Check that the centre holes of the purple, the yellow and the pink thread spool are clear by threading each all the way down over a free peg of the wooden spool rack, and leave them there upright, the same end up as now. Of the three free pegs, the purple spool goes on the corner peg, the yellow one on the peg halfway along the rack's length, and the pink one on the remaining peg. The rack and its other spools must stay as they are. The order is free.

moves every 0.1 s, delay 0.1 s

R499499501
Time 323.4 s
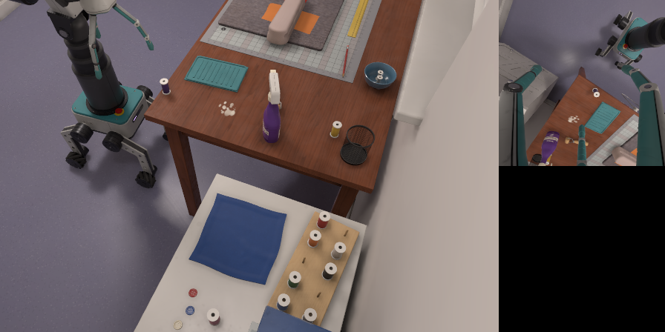C558 R408688468500600500531500595175t500404700i583548700m417548700e320602453

R500500502500497500500t500506500i495497500m505497500
R502502504500493499500t500512500i490494500m510494500
R504505506499487498500t500512500i490494500m510494500
R505508508499481497500t500511500i491495500m509495500
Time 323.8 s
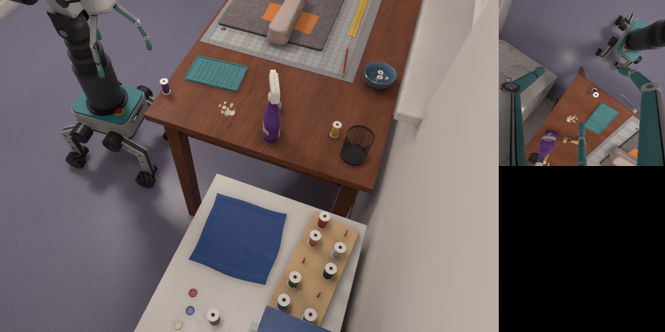C558 R408688468500600500526500597161t500413700i575543700m425543700e321602453

R505510509499478497500t500511500i490495500m510495500
R506511510500477496500t500511500i490495500m510495500
R506511510500477496500t500511500i491495500m509495500
R506510510500476496500t500511500i491494500m509494500
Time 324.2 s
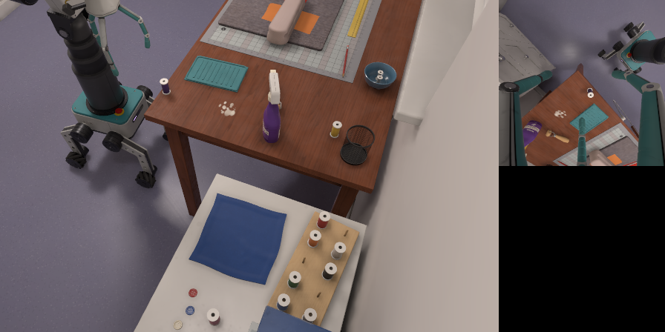C558 R411692471504600500501500600133t500427700i563537700m437537700e322605450

R506510509499476497500t500511500i491494500m509494500
R506510509499477497500t500511500i490494500m510494500
R507511509499477496500t500511500i490495500m510494500
R507511509500477496500t500511500i490494500m510494500
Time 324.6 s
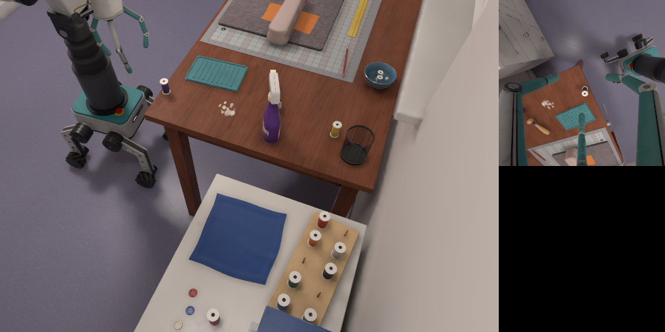C558 R413696474508600501474501596106t500442700i552530700m448530700e323609447

R506511509500476496500t500511500i490494500m510494500
R507510509499476496500t500512500i490494500m510494500
R506510509499476497500t500512500i490494500m510494500
R506510509499477497500t500512500i490494500m511494500
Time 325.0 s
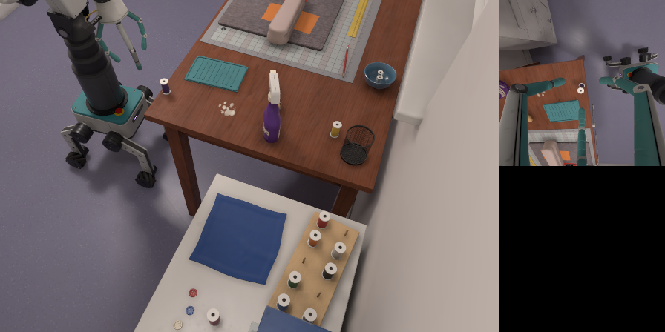C558 R416700476512599503448503585077t500457700i539523700m461522700e325613444

R506511509500477497500t500512500i489494500m511494500
R507511509500477496500t500506500i491495500m505498500
R507511509500477496500t500504500i495497500m505497500
R507510509499476496500t500504499i497498499m504498499e505518489
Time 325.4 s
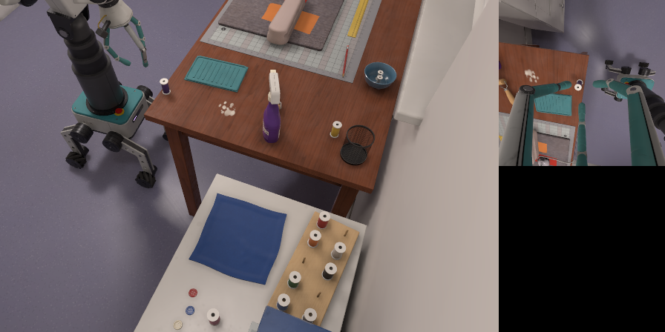C558 R419704479514599506427506568051t500469700i527516700m471517700e327616441

R507510509499476496500t500509498i492496498m510494498
R507510509499476496500t500502499i497498499m502499499
R507510508500477496500t500497501i501501501m499501501
R507511509500477497500i504502501m496502501
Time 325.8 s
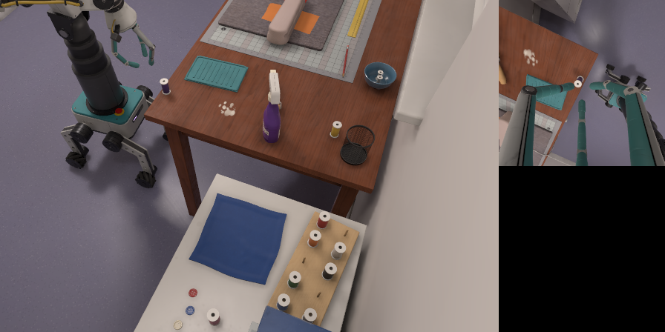C558 R421708482516598509411510545038t500474698i522513698m478513698e330621439

R507511509500477497500
R507511509499477497500
R507511509499477496500
R506511508500476496500
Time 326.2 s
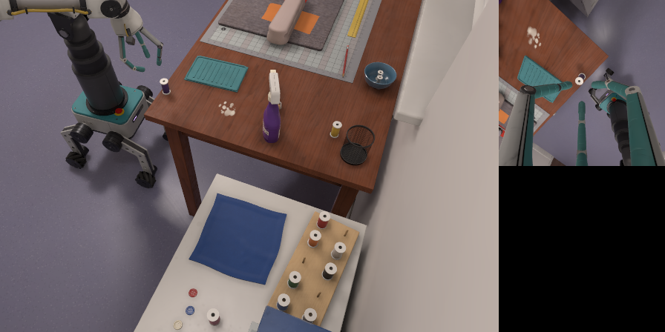C558 R424712485516598513403513519046t500471700i525515699m475515699e333623437

R506511508500476496500
R506511508500476496500
R506511508499477496500
R507512508499477496500
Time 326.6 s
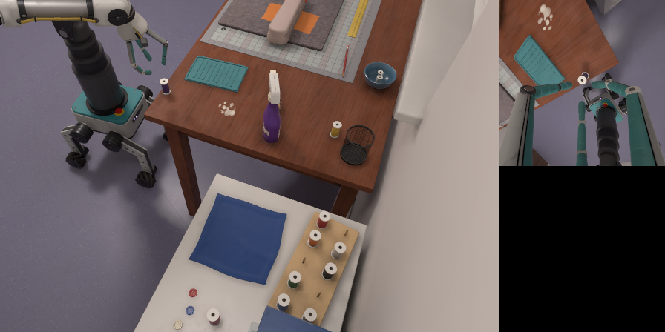C558 R427716487516597518402518491046t500471700i525515699m475515699e337626436

R506512507499477496500
R506513507500477497500
R505513506500480497500
R503515505500485498500
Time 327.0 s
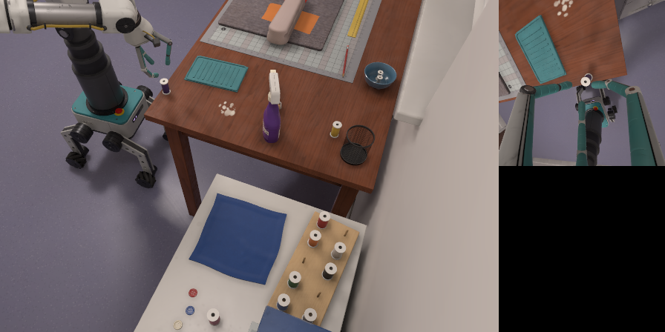C558 R429721489514597521409521465046t500471700i525515699m475515699e341629435

R501513503500491498500
R500508502500496499500
hold
hold
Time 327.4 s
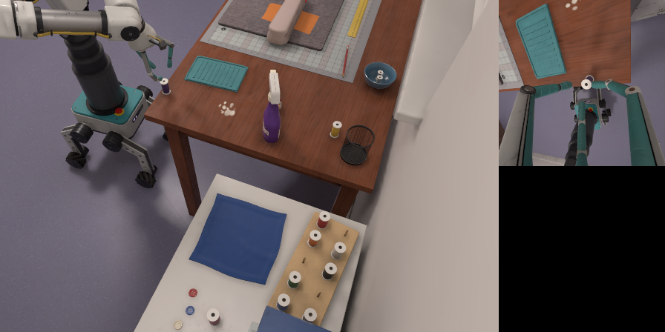C558 R429725490514596523413523455046t500471700i525515699m475515699e343631434

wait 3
R499498502
R498497503
hold
R499498502
hold
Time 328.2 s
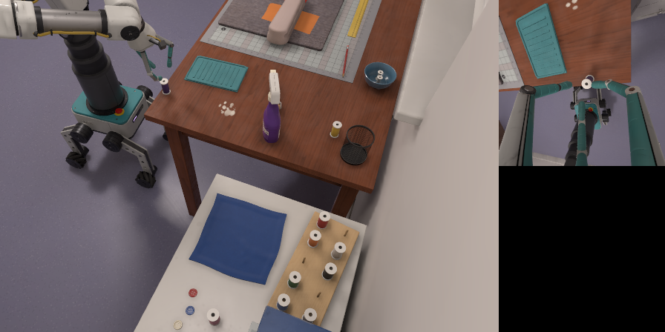C558 R429725491514596522413523456046t500471700i525515699m475515699e343631434

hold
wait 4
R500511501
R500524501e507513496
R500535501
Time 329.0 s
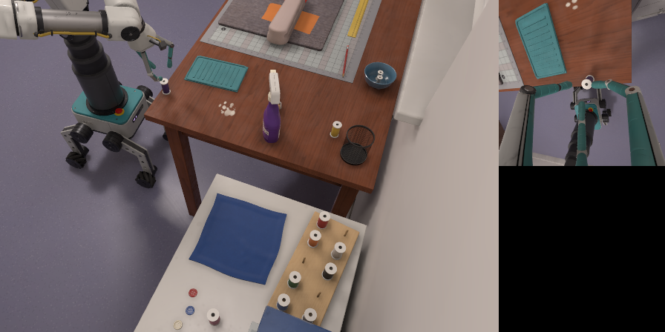C558 R429726491514596522413523456046t500471700i525515699m475515699e343631434

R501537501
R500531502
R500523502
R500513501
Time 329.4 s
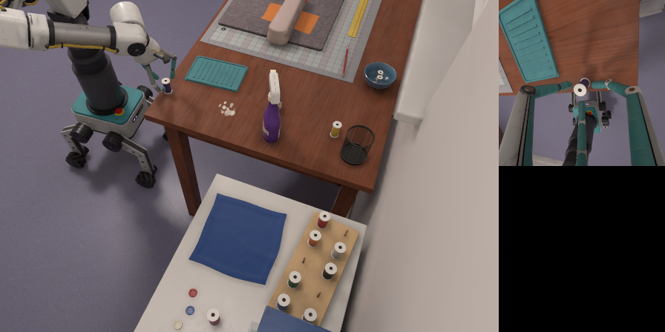C558 R430739491513597523413522456046t500470700i525515699m475515699e348635434

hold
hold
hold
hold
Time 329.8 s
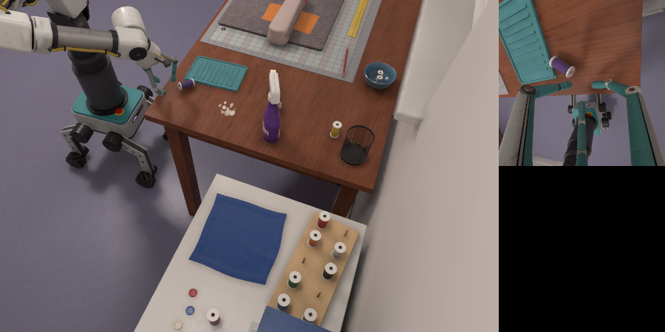C558 R430741490514596522413523456046t500470700i525515699m475515699e349636433

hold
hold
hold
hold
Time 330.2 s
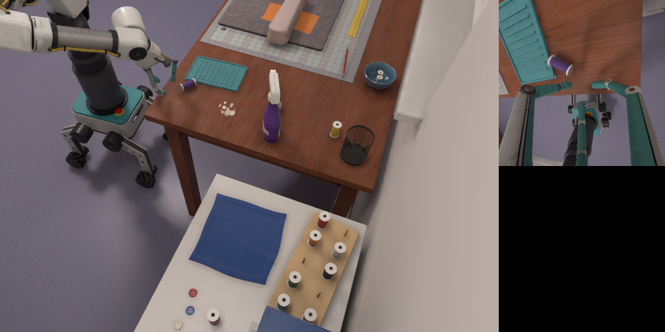C558 R430741490514596522413523456046t500470700i525515699m475515699e349636433

R503496503501500495500t500501500i499500500m501500500
R507492504503499490500
R511488505505499484500
R514485505507498480500
R517484506508498478500
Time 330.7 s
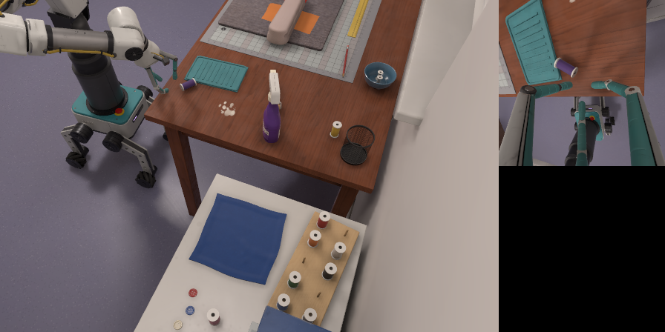C558 R433739491522594525416532456045t500471700i525515699m475515699e344638432

R518484506508498477500
R520485507508499477500
R519489507508499477500
R516496506506499481500
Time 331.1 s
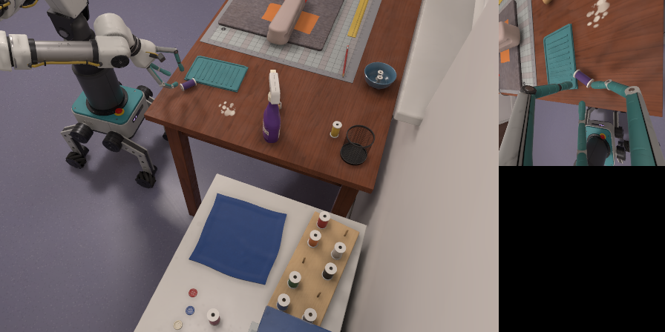C558 R440733494545583534429556458045t500471700i525515699m475515699e333647428

R511504505504499487500
R507506503502500493500
hold
hold
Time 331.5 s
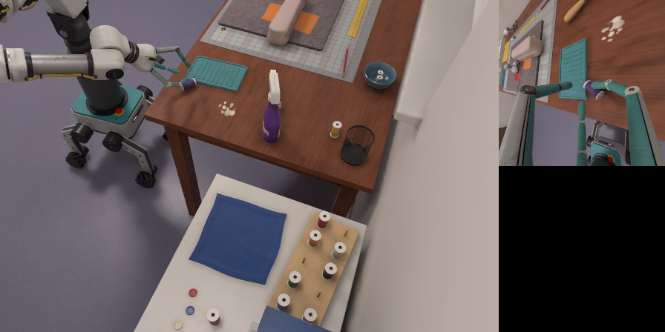C558 R446733495558572539440570461045t500471700i525515699m475515699e329654427

R499499502500500499500
hold
hold
R499499502
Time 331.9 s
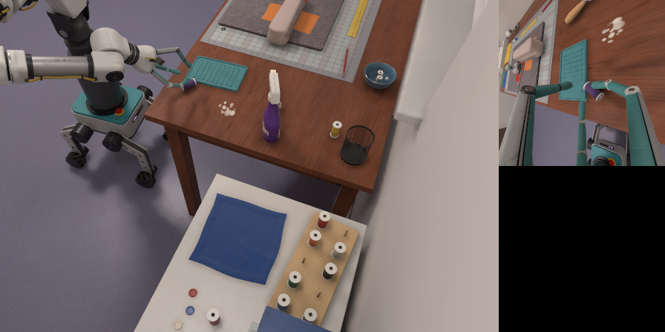C558 R446733495559571539441571461045t500471700i525515699m475515699e329654427

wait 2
R499511502
R500522502
R500532501500499500500
R500532501
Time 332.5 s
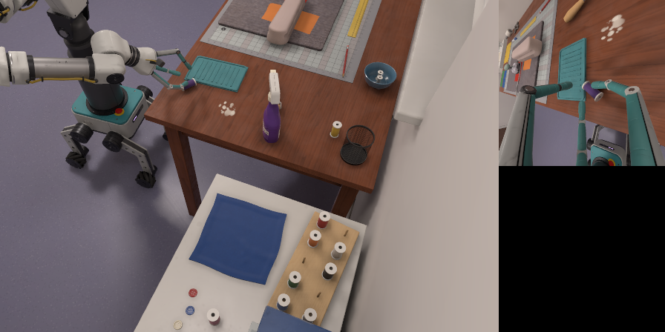C558 R446737495559571539441571461045t500471700i525515699m475515699e330654427

R499522501500500500500
R499511502
hold
hold
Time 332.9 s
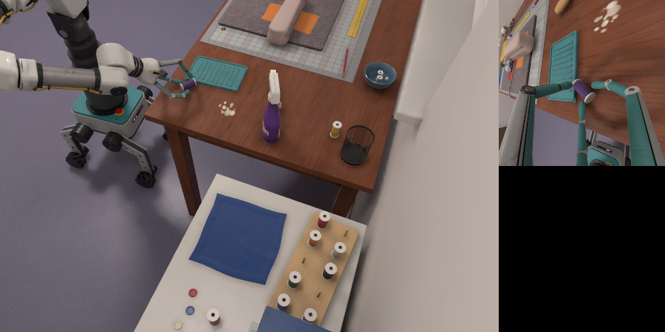C558 R447745495559571540441571461045t500471700i525515699m475515699e334655427

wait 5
R499498503
hold
hold
hold
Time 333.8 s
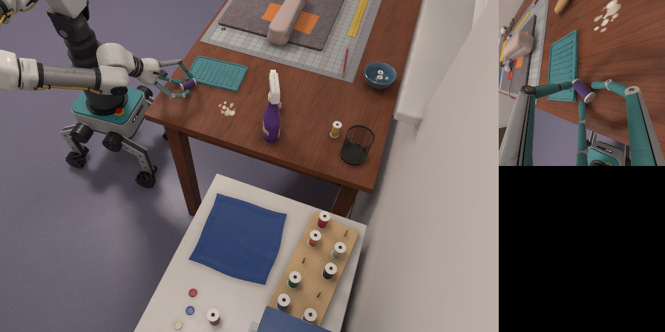C558 R446745495559571539441571461045t500471700i525515699m475515699e334655427

hold
R500500502
R500501502
R499503502
R499503502
R499504502
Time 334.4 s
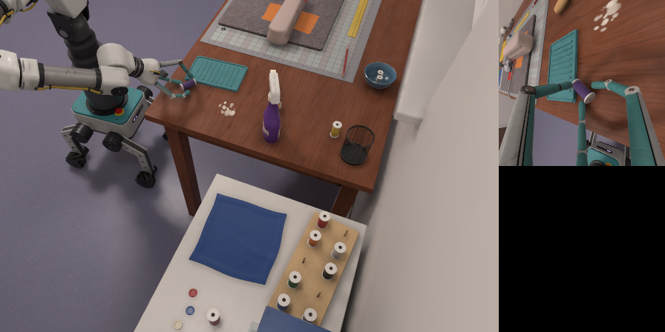C558 R447746495559571539441571461045t500471700i525515699m475515699e335655427

R499504502
R499499502
hold
hold
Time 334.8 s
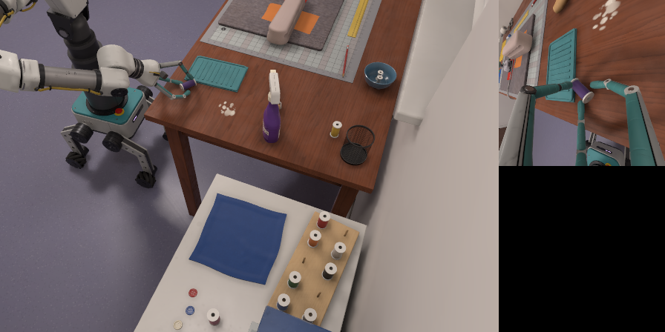C558 R446747495559571539441571461042t500471700i524512699m476512699e335655427

Rm500502501
Ri501502501
Rm499502501
Rt500502500i499501501m501501501
Rt500506500i495498500m505498500
hold
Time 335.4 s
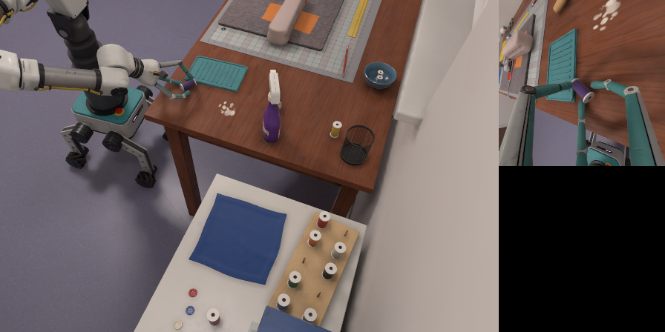C558 R446747495559571539441571461042t500472700i524513700m476513700e335655427

R500499502t500506500i495497500m506497500
Rt500506500i495497500m505497500
Rt500501500i499500500m505497500
Rt500502499i498499499m502499499
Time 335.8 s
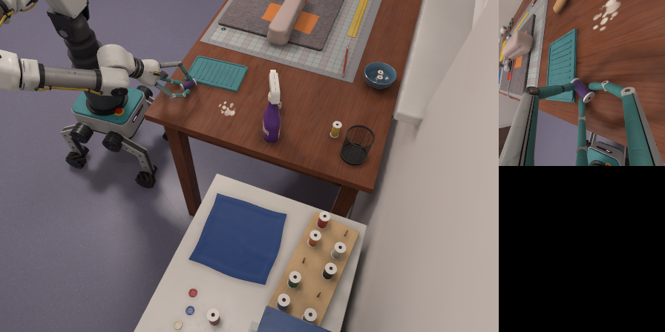C558 R447747495559571539441571461030t500478700i520512700m482510700e335655427

Rt500507498i491495497m508495497
Rt500513496i485491495m513492495
hold
Rt500510497
R499495502m514494495
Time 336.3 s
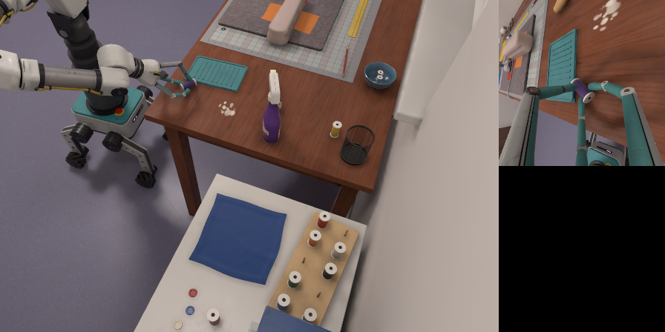C558 R447747495559570539441571461027t500481699i519510700m483509700e335655427

R499489502
R499482502i486493495
R499476502
R499472502t500505499i484495495m514495496
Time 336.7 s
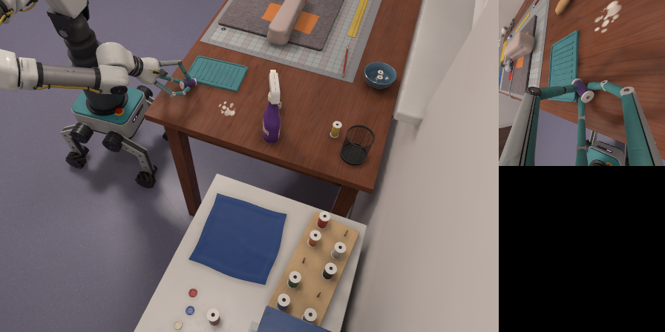C558 R446744495559571539441571461024t500484698i519509700m484508699e334655427

R499470502
R499473502
R499478502m515496495
R499486502
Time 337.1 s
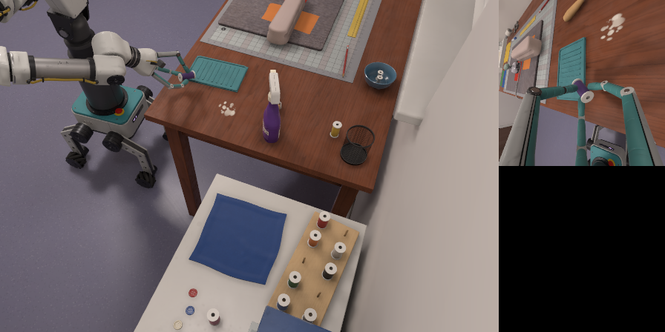C558 R446735495559571539441571461024t500484698i518510699m484508699e330653427

hold
Rt500504499i483495495m516496495
hold
hold
hold
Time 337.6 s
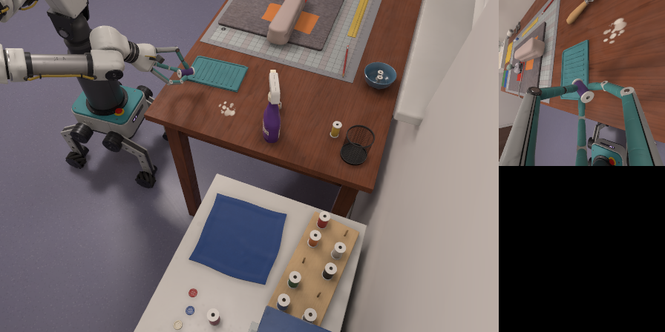C558 R446732495559571539441571461024t500484698i518510699m484509699e329653427

Rt500503499
hold
Ri482495494m517496494
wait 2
R499494489497498502500t500503500m517497495
R498490475493496505500t500502500
R496485458488494509500
R495482447485492511500i482496494
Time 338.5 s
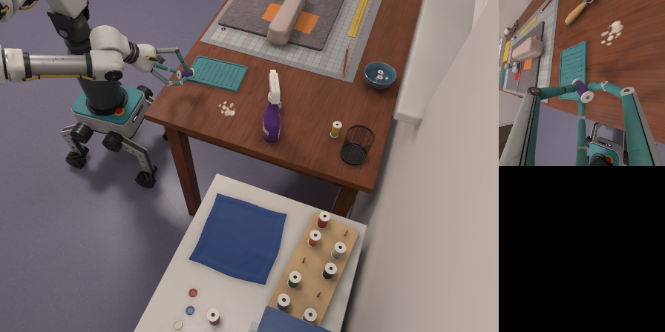C558 R446731492557573538440568458024t500483699i518510699m484509699e328653427

R495480441484491513500e500490501
R495480439483491513500t500504499i480495494m519496494
R495480439483491513500t500505498i478494493m521495493
R495480439482491513500t500507498i477494492m523494492
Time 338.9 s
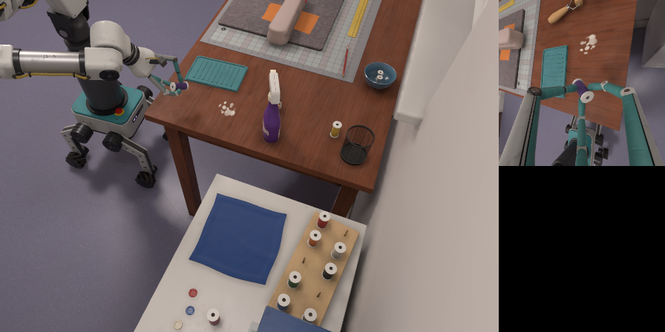C558 R443726472543586529437551441024t500483699i518510699m484509699e328650428

R495480439482491513500i478495493m522495493
R494480439482491513500m521496493
R494481439482492513500t500505499
R494481439482492513500
